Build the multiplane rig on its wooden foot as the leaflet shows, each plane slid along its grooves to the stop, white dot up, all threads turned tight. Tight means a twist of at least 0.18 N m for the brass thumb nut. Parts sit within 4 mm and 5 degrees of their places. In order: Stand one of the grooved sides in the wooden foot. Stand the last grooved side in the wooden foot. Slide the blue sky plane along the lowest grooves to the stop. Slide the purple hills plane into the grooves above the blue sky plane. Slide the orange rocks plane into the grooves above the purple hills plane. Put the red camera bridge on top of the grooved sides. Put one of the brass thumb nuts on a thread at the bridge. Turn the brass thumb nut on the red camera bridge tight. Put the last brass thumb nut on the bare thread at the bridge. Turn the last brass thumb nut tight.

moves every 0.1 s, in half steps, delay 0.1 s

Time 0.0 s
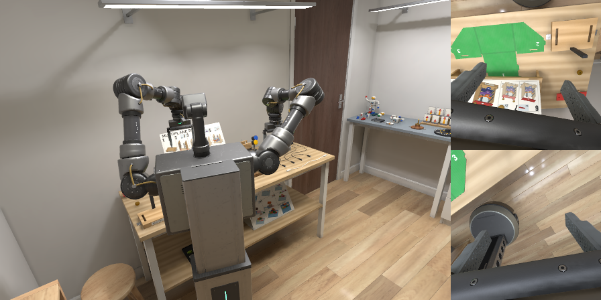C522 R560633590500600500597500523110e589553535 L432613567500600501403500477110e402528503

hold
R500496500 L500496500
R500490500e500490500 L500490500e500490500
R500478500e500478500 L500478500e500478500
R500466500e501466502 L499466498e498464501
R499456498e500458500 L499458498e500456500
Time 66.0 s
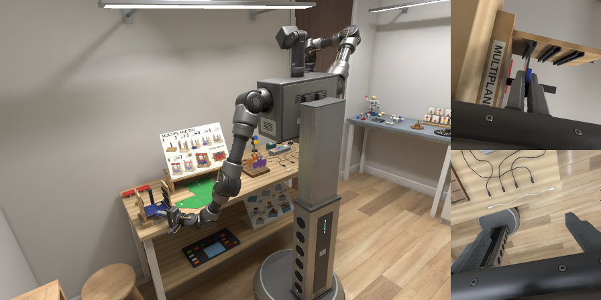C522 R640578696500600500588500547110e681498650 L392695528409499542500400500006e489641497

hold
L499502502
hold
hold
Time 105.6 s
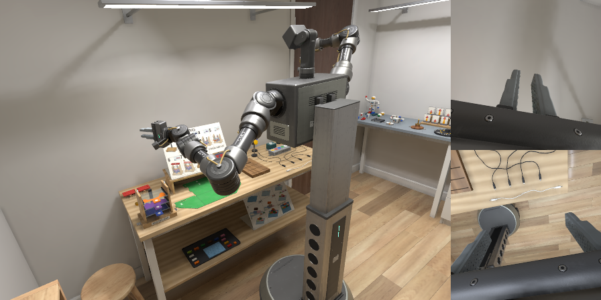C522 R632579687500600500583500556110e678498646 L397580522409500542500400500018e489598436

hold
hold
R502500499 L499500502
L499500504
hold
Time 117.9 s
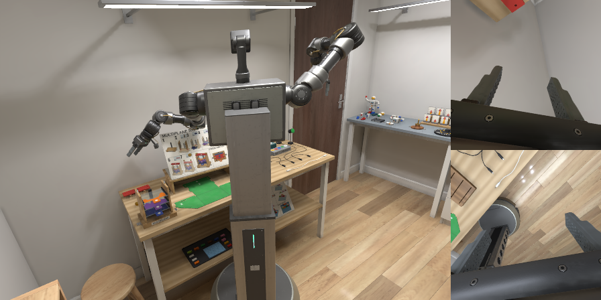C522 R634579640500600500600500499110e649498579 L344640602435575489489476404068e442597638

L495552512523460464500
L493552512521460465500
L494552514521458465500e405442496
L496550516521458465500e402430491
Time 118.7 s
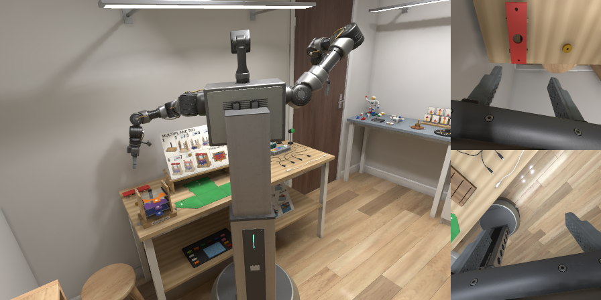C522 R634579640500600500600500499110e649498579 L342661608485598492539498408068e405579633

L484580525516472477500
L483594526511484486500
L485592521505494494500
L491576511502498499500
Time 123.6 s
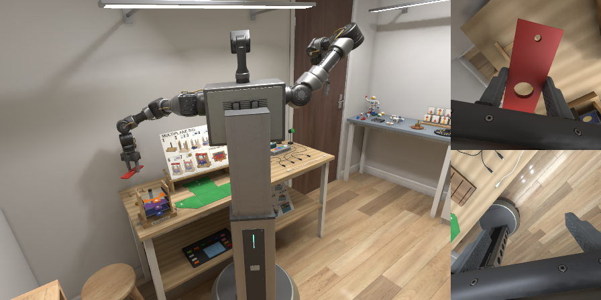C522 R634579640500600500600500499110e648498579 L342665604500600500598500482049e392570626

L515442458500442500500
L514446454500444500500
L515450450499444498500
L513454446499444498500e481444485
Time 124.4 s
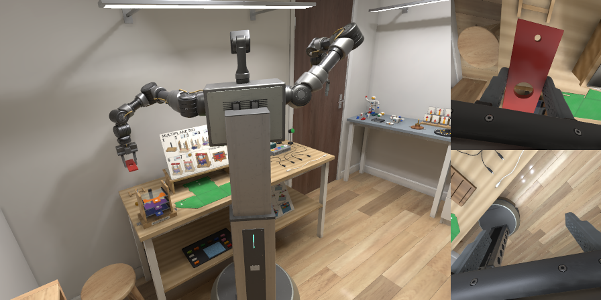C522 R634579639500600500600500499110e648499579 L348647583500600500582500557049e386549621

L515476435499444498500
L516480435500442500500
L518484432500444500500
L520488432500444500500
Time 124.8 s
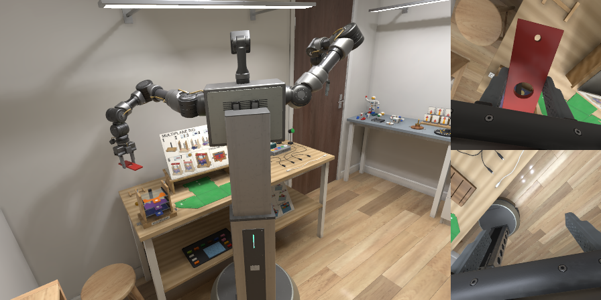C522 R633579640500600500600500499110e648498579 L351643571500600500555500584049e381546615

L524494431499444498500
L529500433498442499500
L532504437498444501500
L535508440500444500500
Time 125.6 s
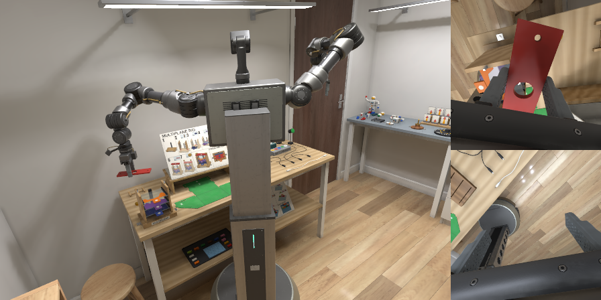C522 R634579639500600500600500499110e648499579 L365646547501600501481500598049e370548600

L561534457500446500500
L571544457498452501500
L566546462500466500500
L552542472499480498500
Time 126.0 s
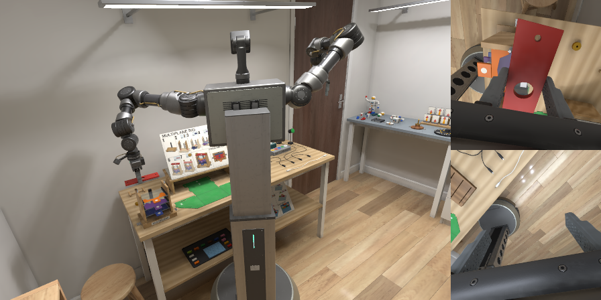C522 R634579640500600500600500499110e648499579 L377654539500600500451500587049e364552589

L531528485
L513514494
L502502501500500500500
hold
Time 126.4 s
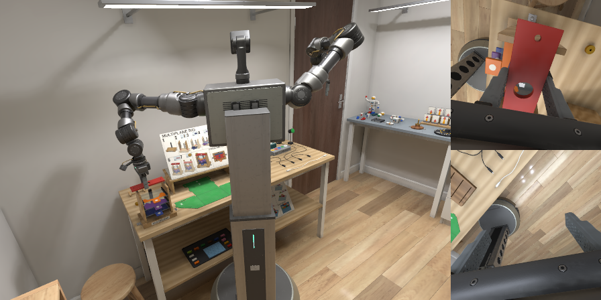C522 R633579639500600500600500499110e648499579 L381658537501600500448500585049e362554584

L500498500
hold
hold
L499500498
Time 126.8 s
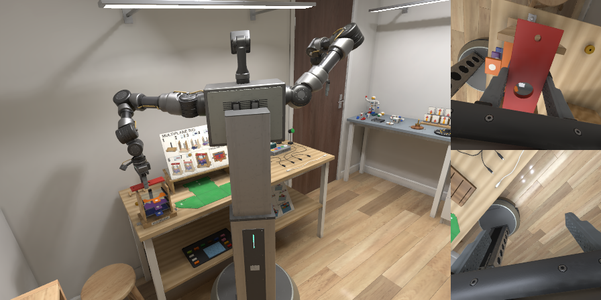C522 R634579639500600500600500499110e648499579 L381657537501600500448500585049e362554584

L499500498
hold
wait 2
L502500501
L507500504
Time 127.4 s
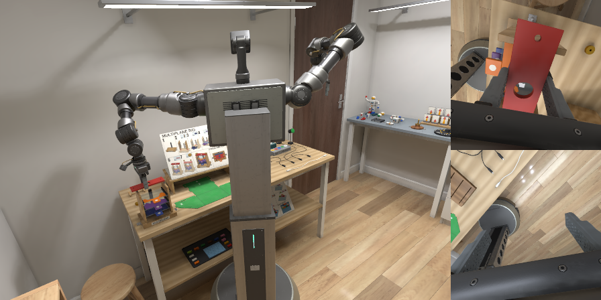C522 R634579639500600500600500499110e648499579 L381658537501600500448500585049e362554584

L510500505
L512500507501500502500
L510502507
L510504507
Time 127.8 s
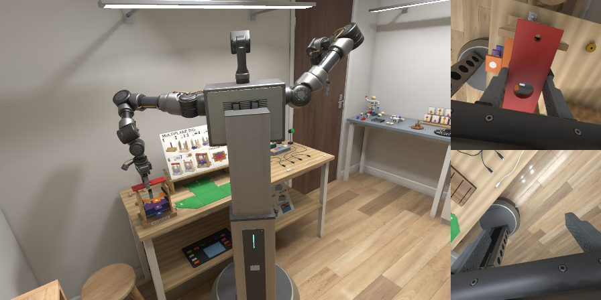C522 R634579640500600500600500499110e648499579 L383658538500600501448499585049e362554584

L508506506
L505508503
L502510501
L500512500
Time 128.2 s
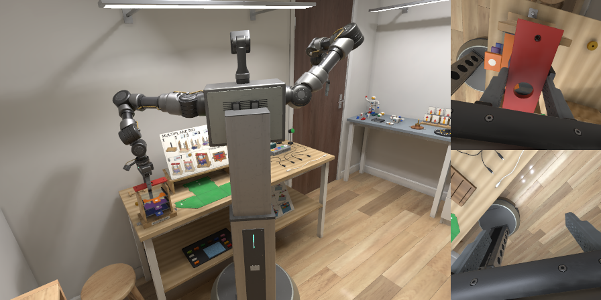C522 R634579640500600500600500499110e648499579 L384659539500600501448499585049e361555583

L500512500498498501500
L500512500
L500512500
L499512498
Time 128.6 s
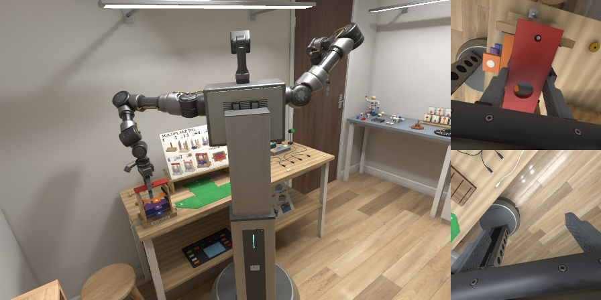C522 R634579640500600500600500499110e648499579 L384662539500600500447500585049e361556583

L500512500
L500512500
L500512500
L500512500
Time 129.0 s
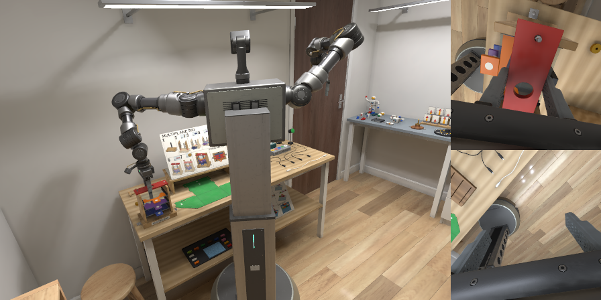C522 R634579639500600500600500499110e648498579 L384664539499600500447500585049e361556582

hold
L500500500
hold
L498500499
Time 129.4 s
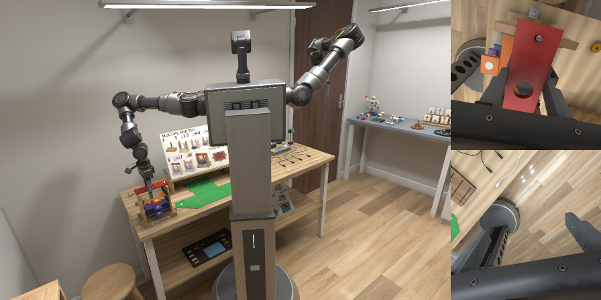C522 R634579640500600500600500499110e648499579 L384664539499600500447500585049e361556582

hold
hold
hold
hold
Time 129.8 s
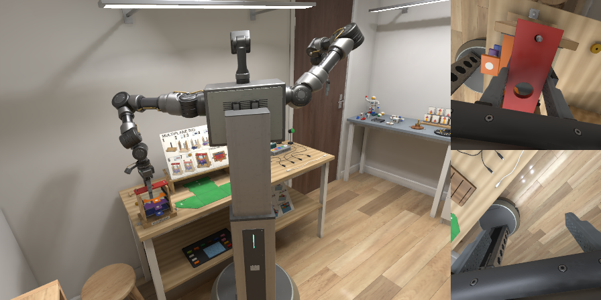C522 R634579640500600500600500499110e648499579 L384664539499600500447500585049e361556582

L498500501500500500519
L500500500
hold
hold
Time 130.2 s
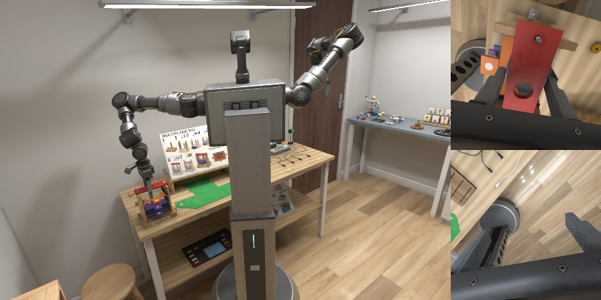C522 R633579639500600500600500499110e648499579 L384664539499600500447500585068e361556582

hold
L500490500
L500472500500502500482
L493456496500500500500
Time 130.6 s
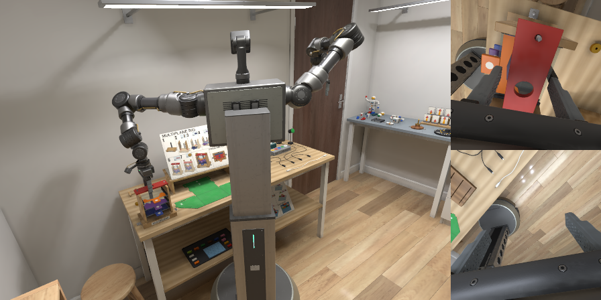C522 R633579639500600500600500499110e648499579 L384661539500600500447500585068e361556583

L480446489500496500500
L454450478500484500500
L425462465500470500500
L407478460502456499500
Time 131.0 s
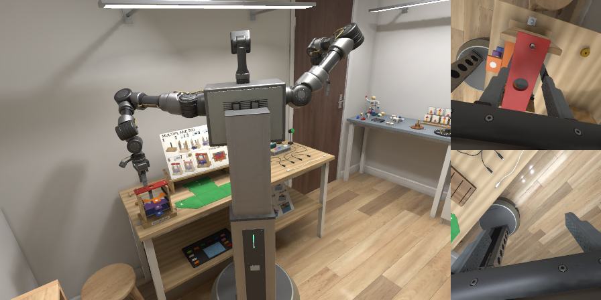C522 R634579640500600500600500499110e648499579 L376652535500600500439500579050e363553586

L405494461502448499500
L411508467500444500500
L416516475498442501500
L417524480498442501500
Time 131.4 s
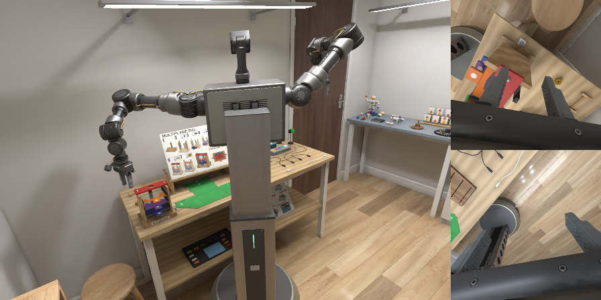C522 R633578639500600500600500499110e648499579 L358653529500600500415500552050e361553581

L419532486498442501500
L420544496501442502500
L424550505501442502500
L435558519499442502500
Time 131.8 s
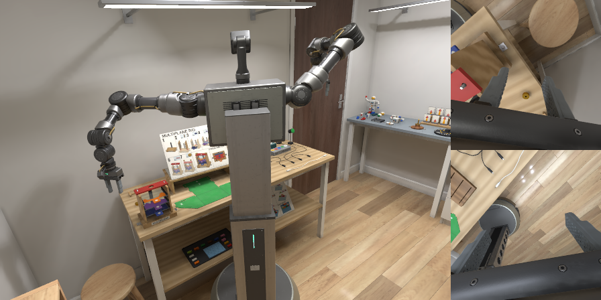C522 R634579640500600500600500499110e648499579 L343660527500600500401500516050e359555574

L445562533498442501500
L461562551498442501500
L476558561498444501500
L491554569500444500500
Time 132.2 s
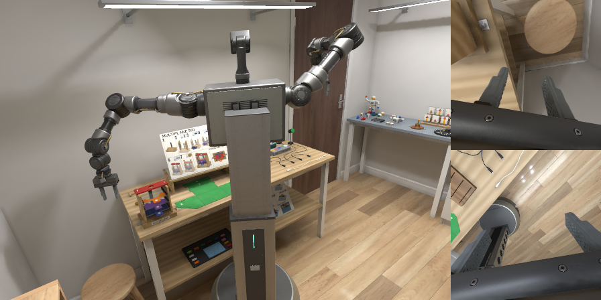C522 R633579639500600500600500499110e648499579 L334673536500600500403500477050e358556570

L503550574501444502500
L512544578501442502500
L522538581498442501500
L528532581498444501500e500494500
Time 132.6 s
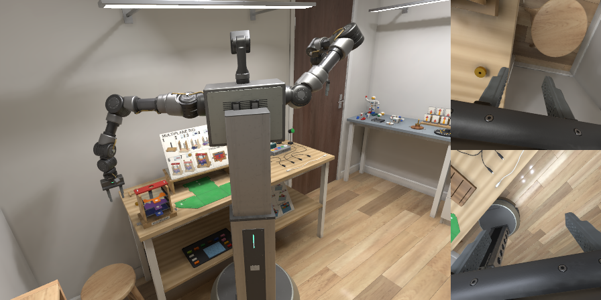C522 R633579639500600500600500499110e648499579 L336682551500600500419500442050e358556571

L535528586500444500500e497492482
L540526588500448500500e494498464
L547526590500458500500e494508452
L544524579500474500500e493524454
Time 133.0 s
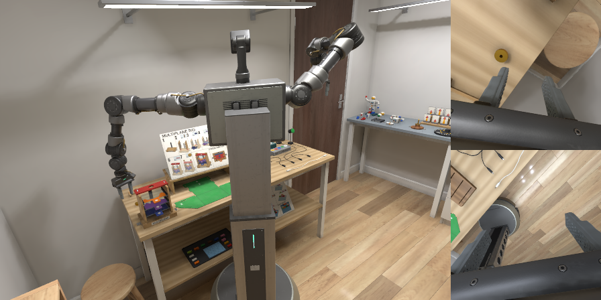C522 R634579640500600500600500499110e648498579 L343687568500600500443500418050e357556565

L534522559500488500500e493532460
L520516532e497528474
L508508514
hold
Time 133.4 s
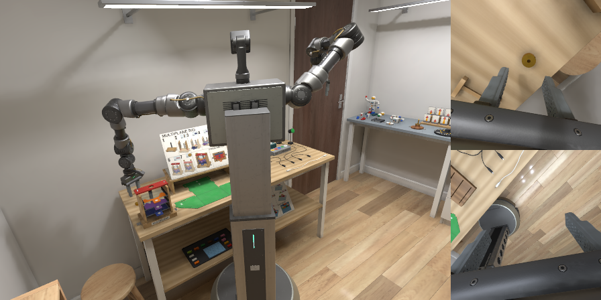C522 R633579640500600500600500499110e648498579 L348690576500600500448500415050e356560560

hold
L501504498
L500520492
L498542486
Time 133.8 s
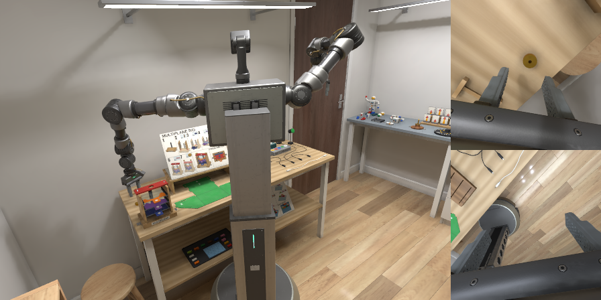C522 R634579640500600500600500499110e648498579 L348692576500600500447500415050e356562558

L498562486500498500500e505574461
L500572492
L502566499
L499552498500500500500
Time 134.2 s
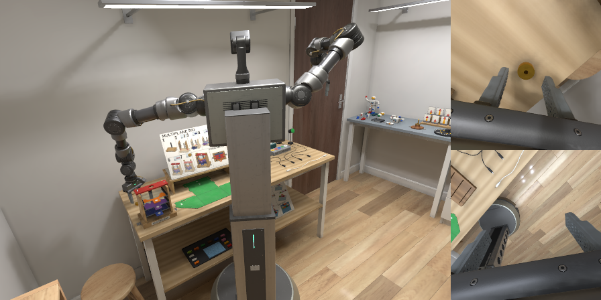C522 R633578639500600500600500499110e648499579 L348704574500600500448500414050e358577551

L500528500
hold
hold
L502500499
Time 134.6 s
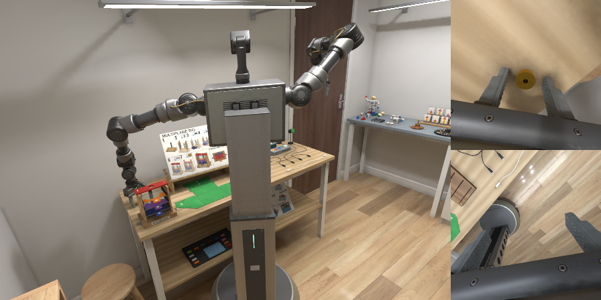C522 R634579640500600500600500499110e648499579 L348708574500600500448500414050e359581550

hold
L500500500500500500460
L500500500500500500460
L500500500500500500460
L500500500500500500460
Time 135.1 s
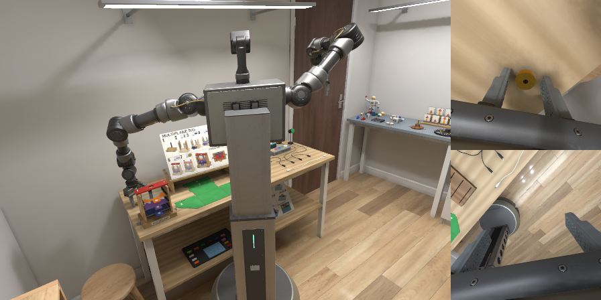C522 R634579640500600500600500499110e648499579 L348708574500600500448500414031e359582550

L500500500500500500469
hold
L502490499
L501474498
L507450490
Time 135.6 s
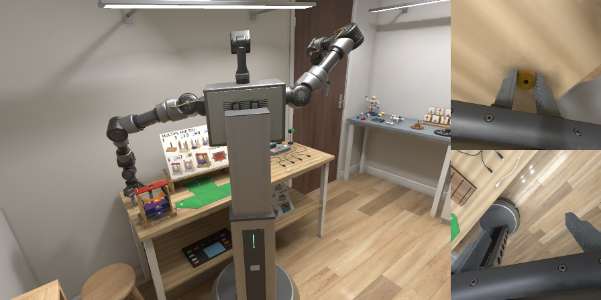C522 R633579639500600500600500499110e648499579 L348707574500600500448500414026e358579550

L520430475
L531410462
Re501500502 L538398451e498374559
L537388448
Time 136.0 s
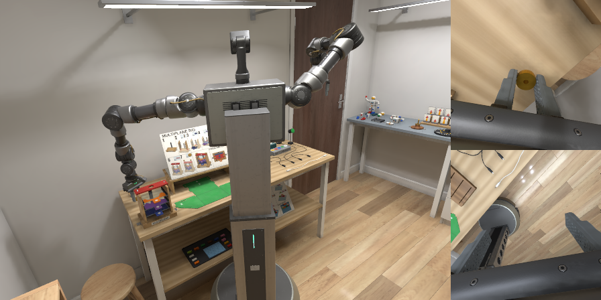C522 R633579639500600500600500499110e648499579 L352693569499600500448500415026e356558559

L532386445499498498500
L526386440499490498500
L521388438500478500500
L523396429500470500500
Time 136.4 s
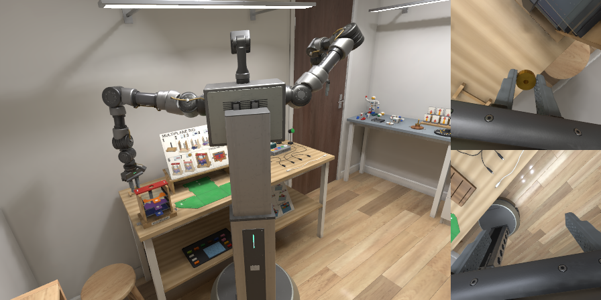C522 R634579640500600500600500499110e648499579 L358671558500600500452500412026e360537569

L528410417500468500500
L536428410500468500500
L541450411500472500500
L538472422500480500500
